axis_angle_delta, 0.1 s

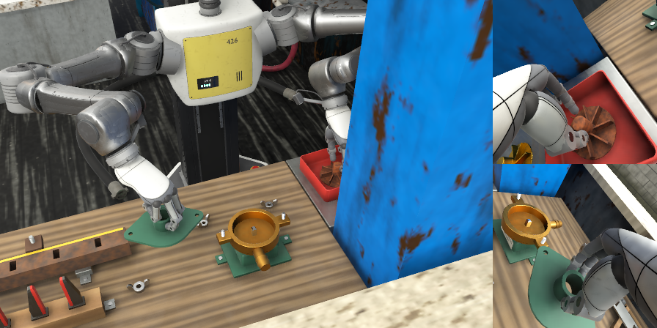R 707 -315 155, 0 0 -100, 84 54 0, 35, tips 14 24 134, 26 75 135, 7 75 135, -11 47 60. L 592 169 56, 0 0 -100, -100 -10 0, 17, tips 15 -27 133, 17 -73 135, 7 -49 69, -12 -46 62. Base. Camera 1427 -383 913, -71 25 -66, 35 94 -2

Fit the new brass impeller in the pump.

right position: -0.1 0.0 0.3; gripper: 2.1; thumb: 0.3 3.5 -1.2; index: -0.2 -1.9 -0.6; middle: -0.1 -1.7 -0.6; ring: -0.1 -0.1 0.0
left position: 0.0 2.3 2.8; rotation: 0.14 0.11 -0.98 0.5; gripper: 2.9; thumb: -0.1 0.7 0.0; index: 0.0 -0.9 0.0; middle: 0.0 0.1 0.6; ring: 0.1 0.2 0.7
base: 0.0 0.0 0.0
